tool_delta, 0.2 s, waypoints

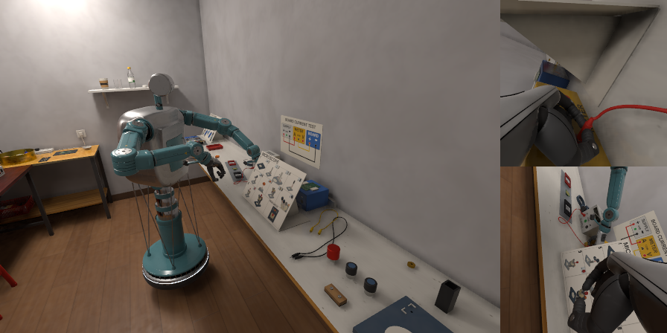R -168 495 1104, 30 94 -15, 46 0 89, 8, tips 17 30 107, 18 63 108, 6 44 74. L 96 662 1451, 32 94 15, -42 0 91, 0, tips 20 -34 106, 19 -54 108, 7 -44 63. Base. Camera 698, -1 36 93, 100 4 0

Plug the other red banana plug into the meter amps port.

R499501500500499501499t500500499i500500500m500500499 L490501504500498499499t500484490i504517487m500501501 B500500500
